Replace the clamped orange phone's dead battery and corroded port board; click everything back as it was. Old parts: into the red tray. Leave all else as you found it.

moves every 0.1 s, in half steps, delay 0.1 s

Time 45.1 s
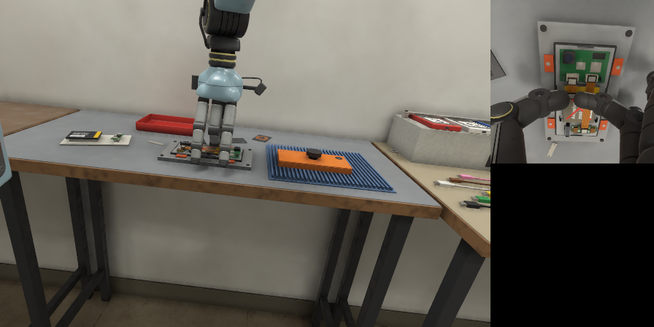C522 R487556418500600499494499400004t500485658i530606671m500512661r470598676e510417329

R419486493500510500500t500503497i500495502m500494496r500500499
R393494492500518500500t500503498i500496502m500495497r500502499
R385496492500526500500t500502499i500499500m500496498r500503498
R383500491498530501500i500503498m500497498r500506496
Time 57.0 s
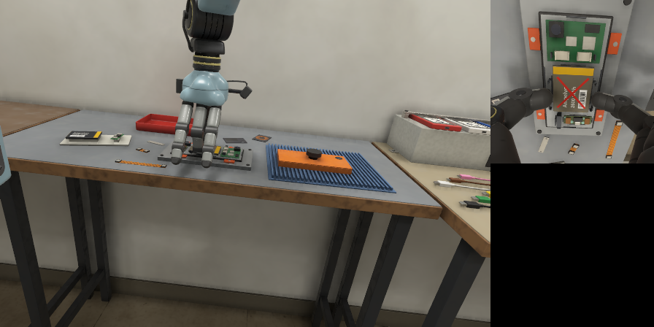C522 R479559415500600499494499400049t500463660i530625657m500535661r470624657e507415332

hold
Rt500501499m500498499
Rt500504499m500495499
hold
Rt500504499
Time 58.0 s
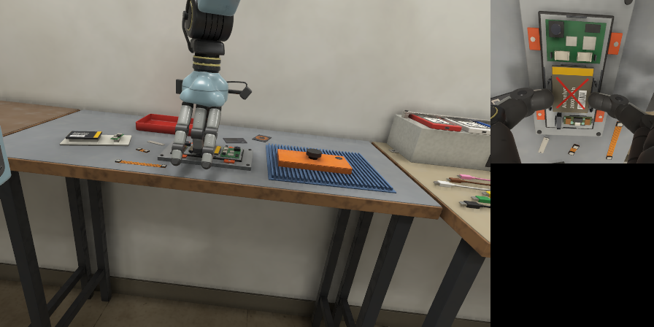C522 R479560415500600499494499400043t500465659i530623658m500531660r470623658e507415332

R500498500t500503498i500492506m500493497r500492506
R500494500i500492506m500492497r500492506
R500488500t500504498i500492505m500491497r500492506
R500482500i500492505r500492505
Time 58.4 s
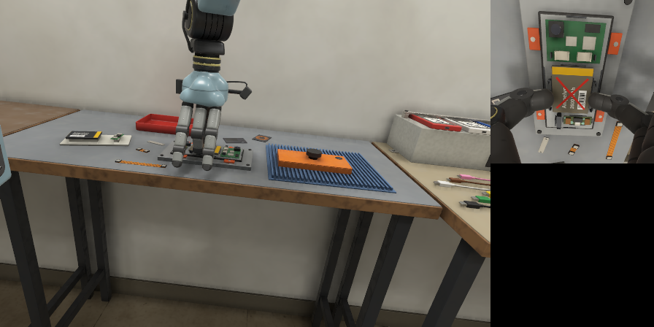C522 R479559415500600499494499400043t500464658i530613666m500531660r470614666e507415331

R498480501i500492505r500493504
R498482501i500492505m500492497
R500486500i500492505r500494503
R502490499i500494503r500493503
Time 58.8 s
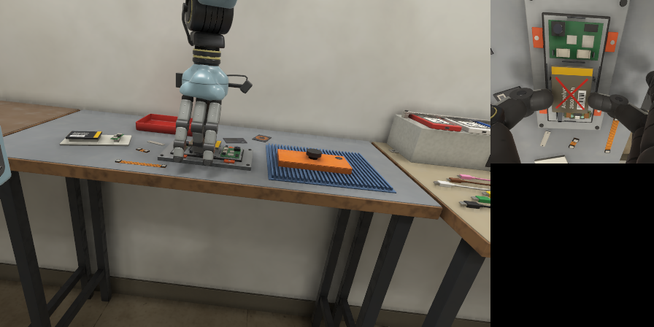C522 R479556415500600500494500400043t500464658i530604672m500530660r470605671e506413330

R500494500
Ri500498501r500494503
Ri500497501r500496502
hold
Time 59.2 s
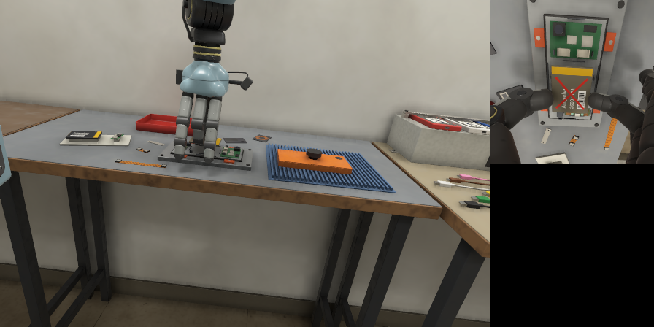C522 R479554415500600499494499400043t500464658i530598675m500530660r470598675e506412329

hold
R493494511500512500500t500504498i500499500m500494498
R486488523500524500500t500503499m500495499
R473486543500540500500i500502499m500496499r500502499
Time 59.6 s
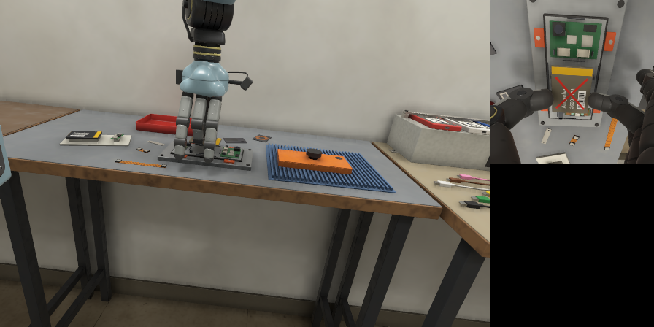C522 R479554415500600499492499400043t500464658i530595676m500530660r470595676e505412330

R467490556500550500500t500502499i500505498r500504498
R461494564500558500500i500507497m500497499r500506497
R459496566502558499500i500508496r500507496
R461498566502558499500i500507496r500507496
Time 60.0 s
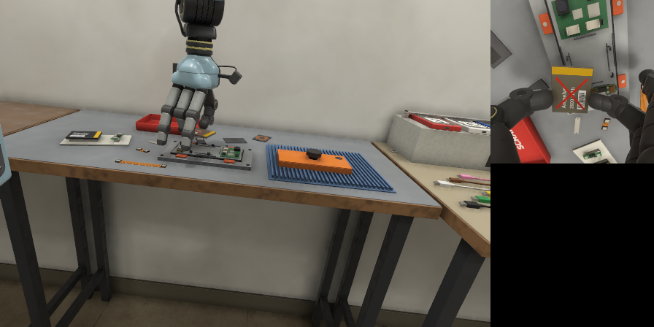C522 R472552426500600499460499408043t500464658i530599674m500530660r470599674e499411339

R461498566502558499500i500506496r500507497e459508558
R459500566500560500500i500505497r500505497e459510558
R459500566500560500500i500504498m500498499r500504498e456510557
R459500566500558500500i500503498e452508556
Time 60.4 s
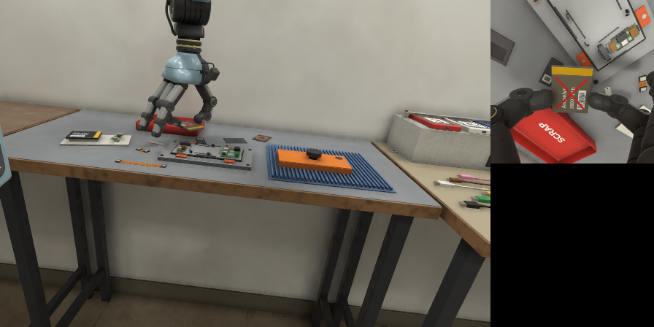C522 R465552437500600500430500428043t500464658i530606670m500530660r470607670e490412351

R459500566502558499500i500502499r500503498e451510554
R459500566502558499500t500501499i500502499e451510552
R461500564502558499500e453514552
R464502561500554500500
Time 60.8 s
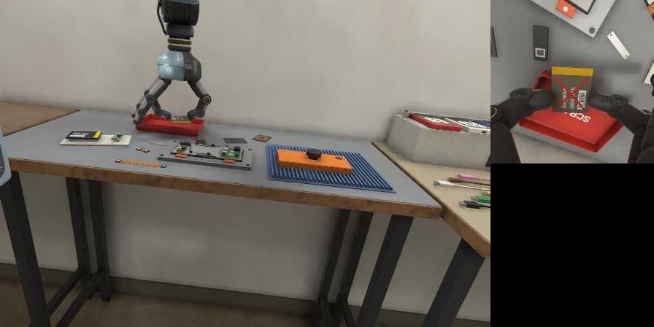C522 R457552450500600500407499463043t500464658i530609668m500530660r470610668e480415362

R468504553499548498500
R476506538502536499500
R484508524502524499500
R495508510
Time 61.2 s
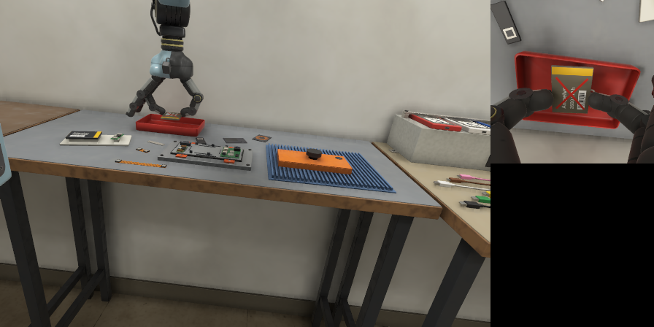C522 R450553462500600499400500498043t500464658i530611668m500530660r470610668e472418371

R499508502
hold
hold
hold
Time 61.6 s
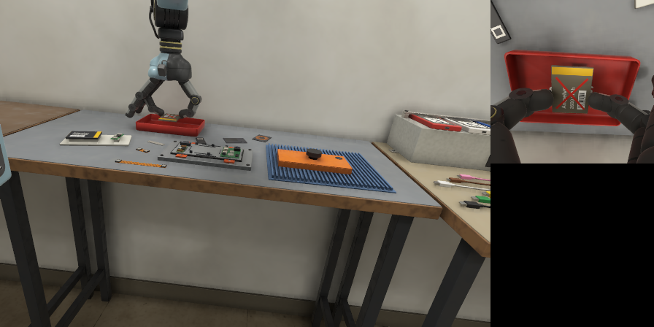C522 R448555464500600500400500506043t500464658i530611668m500530660r470610668e471419372

hold
R500508500500502500500
R499516502501502502500
R499524502501502502500
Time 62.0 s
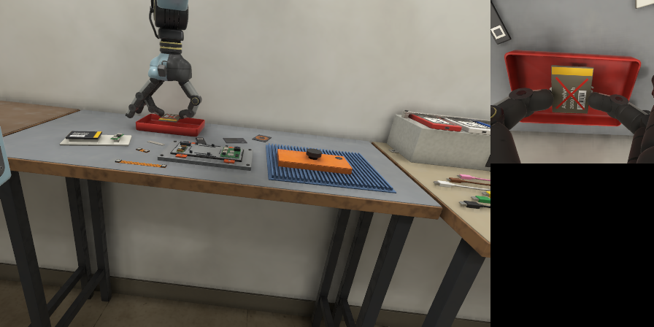C522 R449555464500600500400500506043t500464658i530611668m500530660r470610668e471419372

R500526500501502502500
R500526500501502502500
R500524500
R500516500
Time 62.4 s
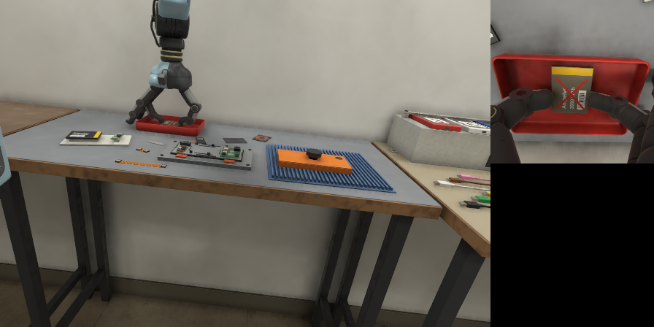C522 R448561464498600500400498508043t500464658i530611668m500530660r470610668e472422374

R499510498
R502506499
R504506499
hold
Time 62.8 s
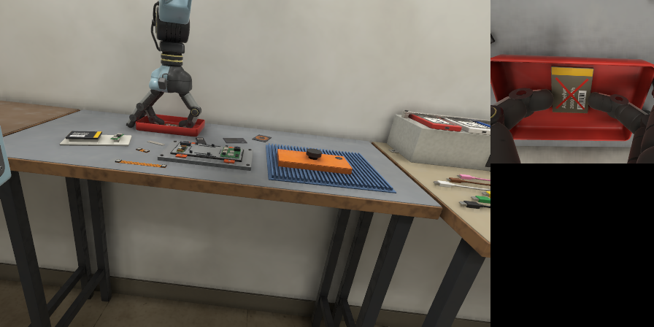C522 R449563464498600500400498507043t500464658i530611668m500530660r470610668e472423375

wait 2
Rt500501500m500499500
R500500500t500500501m500499500
Rt500499501m500501500
Rt500499501
R500498500t500499502m500502500
R500494500t500498503m500502500
R500486500
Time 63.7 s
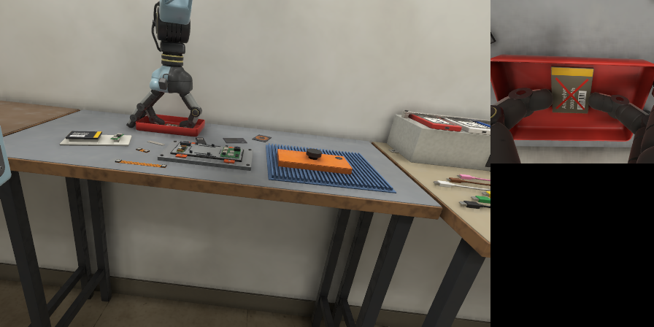C522 R449563464498600500400498507045t500463659i530611668m500531660r470610668e473423375

R500482500t500500501i500506496m500503502r500506496
R500486500t500501499i500510493r500510493
Rt500501498i500511492r500511492
Ri500508493r500508493
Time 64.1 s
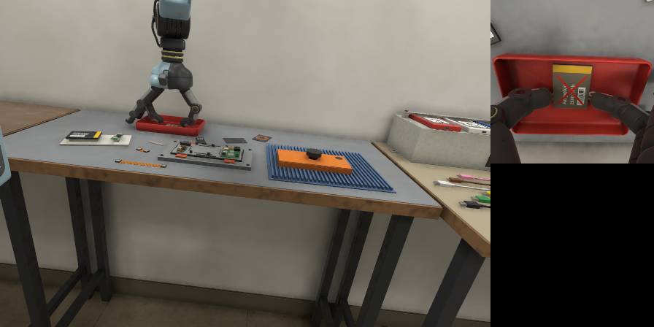C522 R449560464498600500400498507049t500462661i530614666m500534661r470613666e472422374

Rm500501500r500505496
Ri500504496r500503497
R501492498t500503498i500504496m500497498r500502498
R501476496t500507499m500494499
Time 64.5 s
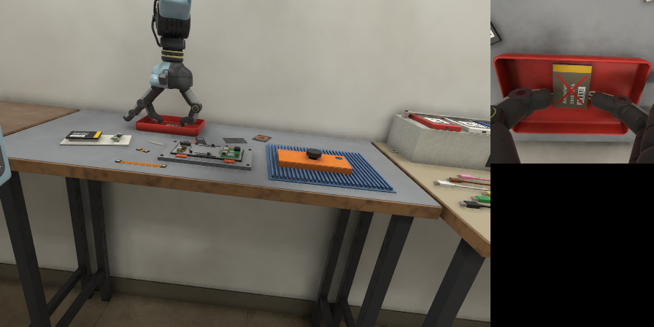C522 R449560464498600500400498507049t500463659i530620661m500535662r470624658e472422374

R507460481t500510499m500490499
R513448459499500502500t500510500m500489500
R523454431t500509500m500488500
R532468411t500509500m500495500
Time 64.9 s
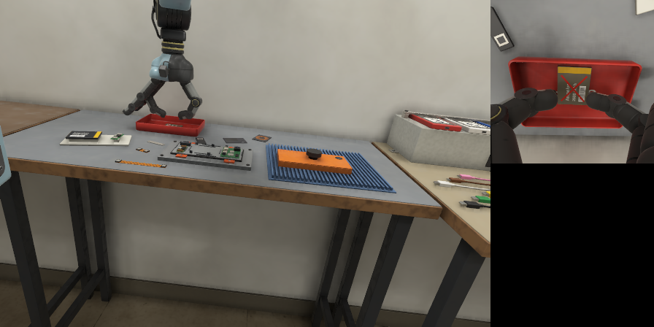C522 R450555462498600500400498507035t500469658i530620661m500528660r470620661e473416369

R533484400499498502500t500502500m500495500
R534494396t500501500
R537498393t500502499
R537500393499500502500t500499499m500499499
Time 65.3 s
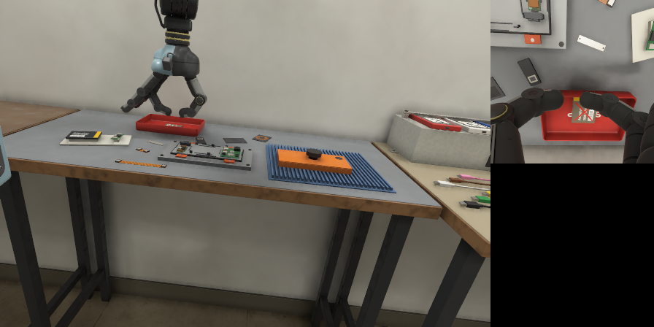C522 R457549442497600500400497507019t500477658i530620661m500519661r470620661e477405355

R536504396t500502498i500503497m500494497r500503497
R534512398497498503500t500501500i500505496m500500499r500505496
R527526415t500502499m500498499
R518544442t500502501i500503497m500503502r500503497
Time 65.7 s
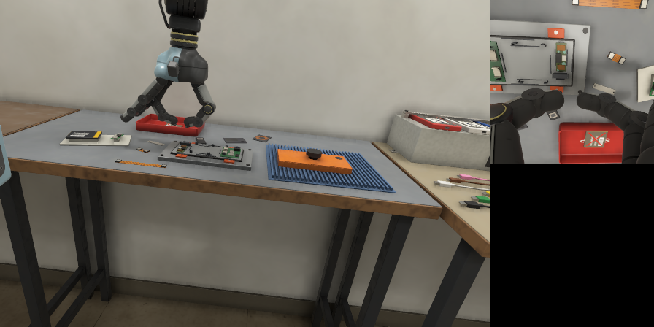C522 R464550421496600500400496506014t500478657i530620661m500515659r470620661e480398341

R510548470i500504496m500502501r500504496
R503540489
R501522498500500500500
R500514500
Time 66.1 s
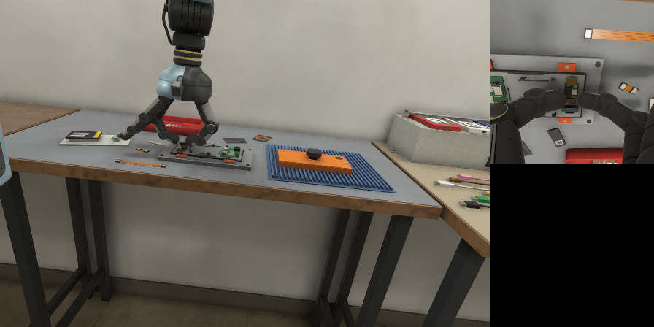C522 R467558413495600499400495506015t500479658i530621661m500518660r470621661e483399341

R501508502
hold
hold
Rt500503500i500504497m500497500r500504497
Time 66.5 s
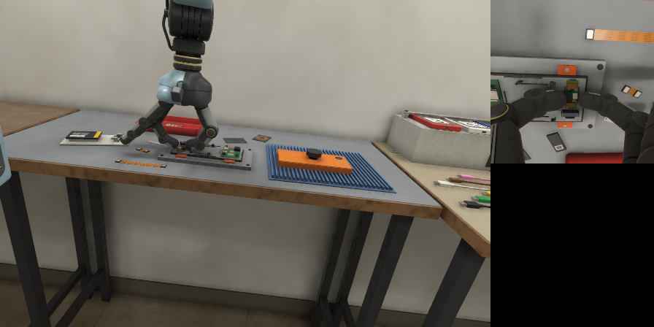C522 R467560413495600499400495506015t500480658i530621660m500518660r470621660e483400342

Rt500505500m500495500
hold
Rt500504500m500495500
Rt500499500m500499499
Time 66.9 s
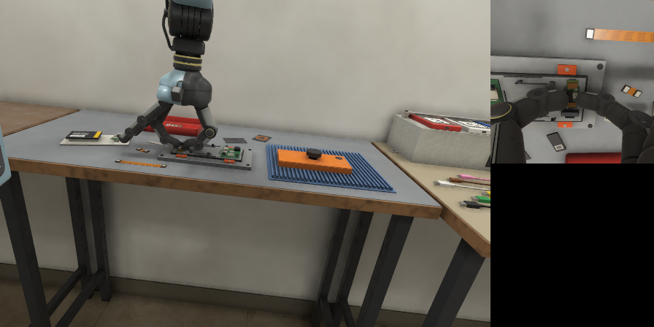C522 R467560413495600499400495506008t500483658i530624658m500515660r470624658e483400342

Rt500500499i500496503m500497498r500496503
R500500500i500494505r500494505
R500496500t500502499i500493506m500496498r500493506
R500490500i500493506r500493506
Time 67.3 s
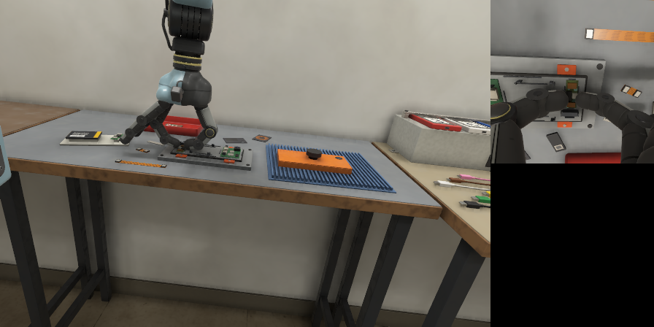C522 R467560413495600499400495506008t500483658i530620661m500514660r470620661e483400342

R500484500i500493505r500493505
R500482500i500496503r500496503
R500482500e504494486
R500484500i500497502r500497502
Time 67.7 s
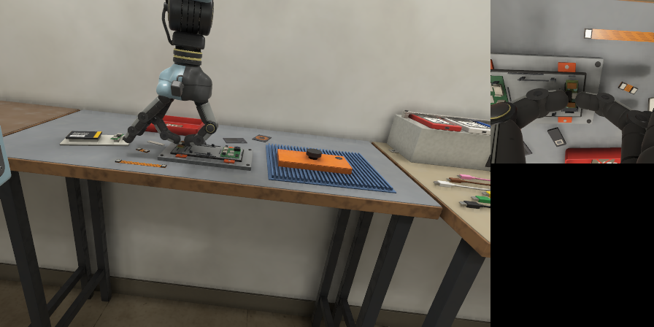C522 R467557413495600499400495506008t500483658i530613666m500514660r470613666e483399340

R500488500
R500494500
hold
hold
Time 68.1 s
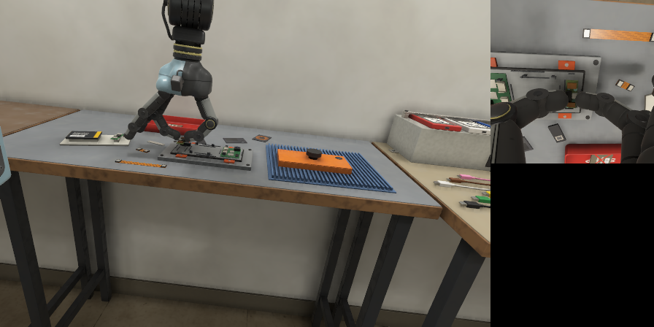C522 R467555413495600499400495506008t500483658i530611668m500514660r470611668e483398339

R494492508500494500500
R487484520500484500500t500501499i500501499m500497499r500501499
R476482545500472500500i500503498m500498499r500503498
R464488563500462500500t500501500i500504497r500504497
R454496583500452500500i500505497r500505497
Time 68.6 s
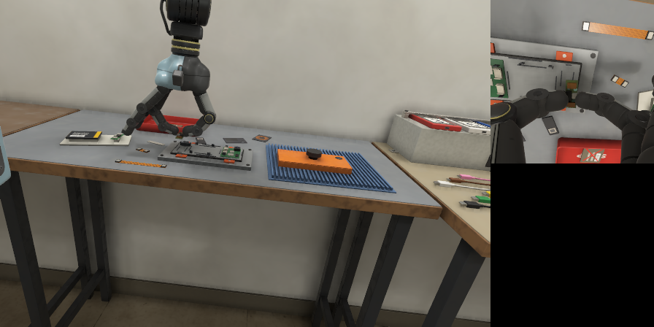C522 R464552417495600499400495496008t500482658i530611667m500514660r470611667e483399340

R448500591501446502500i500504497r500504497
R446500593501446502500i500503497m500499500r500503497
R446502593500446500500i500502498r500502498
R444500594500446500500i500503498r500503498
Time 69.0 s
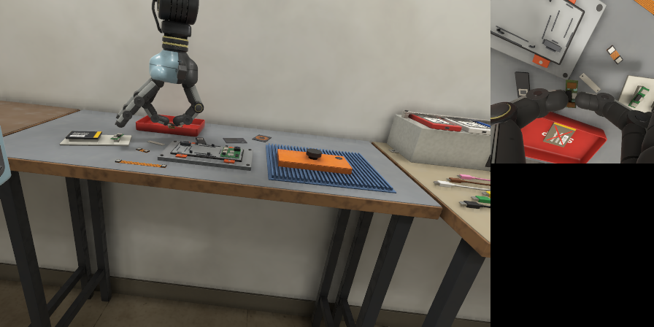C522 R455552434495600497408494461008t500482658i530616664m500514660r470616664e485408351

R446502593500446500500
R448502593502446499500i500501499r500501499
R448504591502448499500
R452504579502454499500
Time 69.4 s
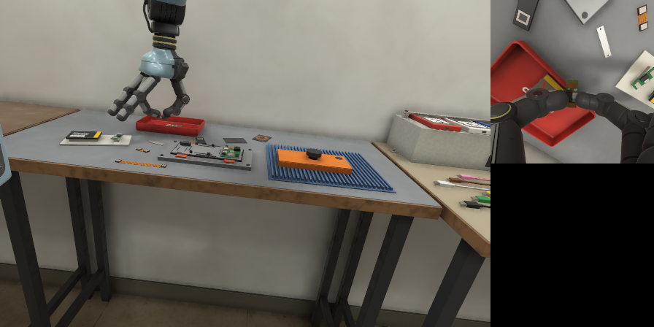C522 R444552452496600494429493430008t500483658i530619662m500514660r470619662e483421366

R466506560502464499500i500501499r500501499
R480508537502476499500
R487508520502486501500
R495508510
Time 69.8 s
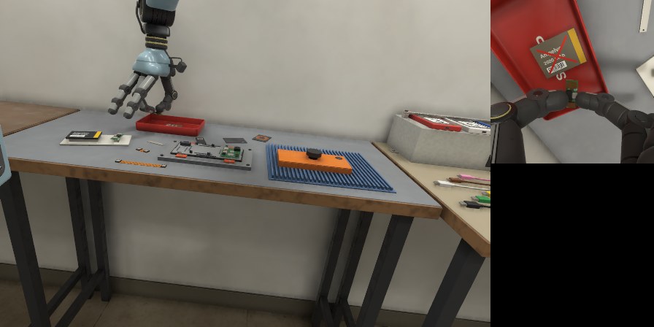C522 R436553465498600494450493413008t500483658i530619661m500514660r470619661e479430376

R499506502
hold
hold
hold
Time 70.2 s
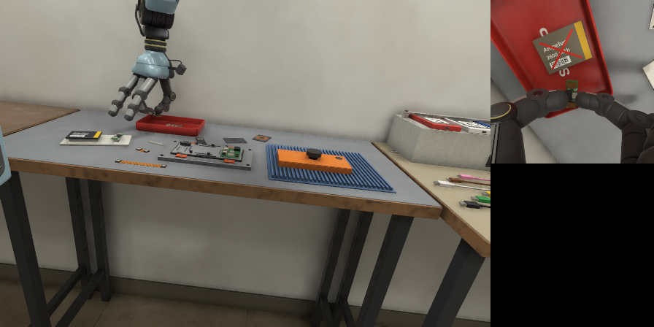C522 R435555467497600495453494412008t500483658i530619661m500514660r470619661e479432377

R499508498501500498500
R499516498503500497500
R499526498
R502528499504500499500
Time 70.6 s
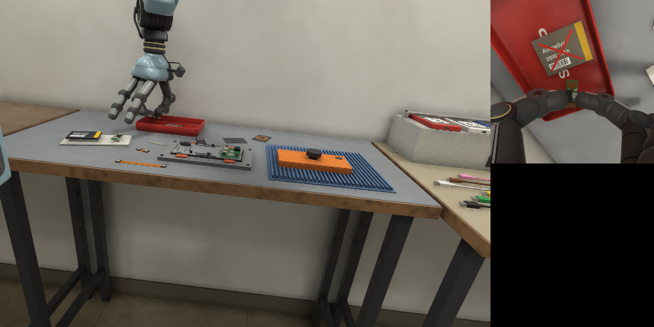C522 R435557466498600496453496412008t500483658i530619661m500514660r470619661e479432377

R502528499
R500522500
R498514501
R500510500
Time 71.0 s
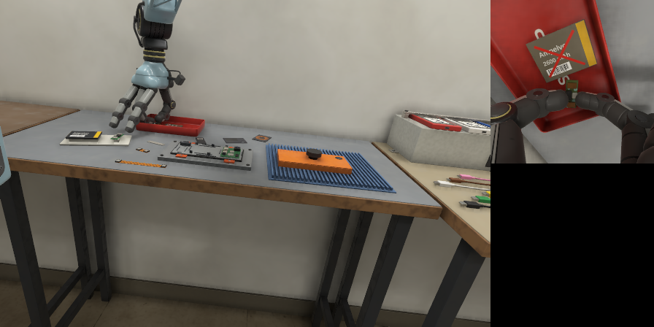C522 R436562466499600497453497412008t500483658i530619661m500514660r470619661e479434378

R500506500
R499506498
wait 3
R500502500m500499500
Rt500499500m500501500
hold
R500498500t500498500m500502500
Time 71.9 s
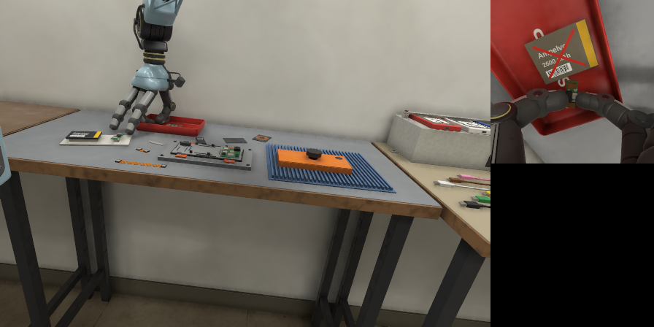C522 R436563466499600497452497412008t500483658i530619661m500514660r470619661e479434378

R500494500
R499480498500504500500t500497500m500503500
R498468494500510500500t500498500i500503498r500503498
R490460474502526499500i500504497r500504497
